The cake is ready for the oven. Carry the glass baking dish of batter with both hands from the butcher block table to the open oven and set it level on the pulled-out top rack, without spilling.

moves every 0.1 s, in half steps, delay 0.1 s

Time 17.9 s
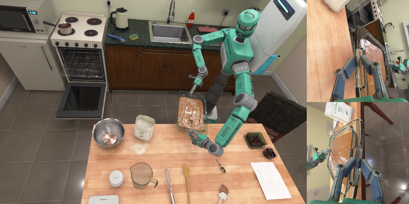C551 R607761504451551430518585550013e639715632 L586760409456546577498414550015e654687429

L513484509 B483459427
L512484507499500502500 B484461431
L512486503 B485463436
B486467442
B488471448
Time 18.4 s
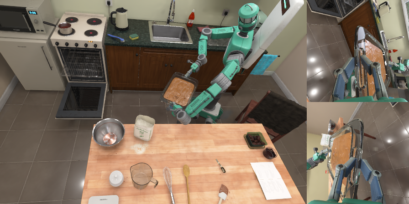C551 R606761553434552445531585543013e669715665 L561760466478546586511414549015e632689466

L511484501 B491476456
L509486500 B493480465
L507488499 B494485473
L507488498499498502500 B496490482
B498495491
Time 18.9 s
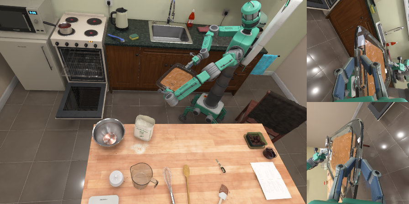C551 R611761578427551455536585538013e687715678 L554760499491546588518414547015e625690486

L508488496 B500499497
B501504498
L506486500 B503509496
B505513494
B506516492
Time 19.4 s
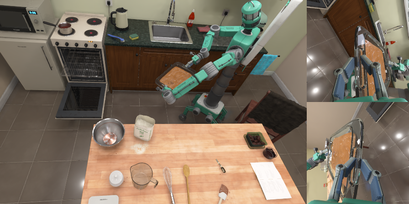C551 R609761578426552457537585538013e686715678 L551761501492546589519413546015e622691486

B508520490
B509525487
B511529485
B512532483
B513535482
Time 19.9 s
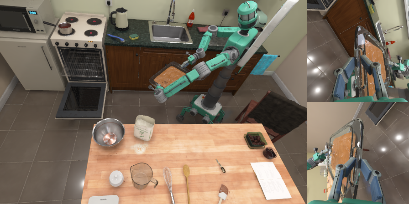C551 R598761577424552460539585536013e679715673 L536760502496546589521414546015e607691484

B514539480
B516543478
B518545476
B519548475
B520551474
